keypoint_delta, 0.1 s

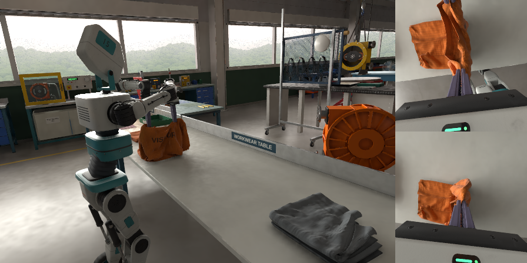R -180 361 1719, 6 100 4, 52 0 -85, 3. L -344 361 1620, 0 100 0, 52 0 -85, 3. Base. Camera 1417, -1 25 97, 100 5 0

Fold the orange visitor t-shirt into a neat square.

R496500503503499496499499503 L498500501502500497497500504 B500500499
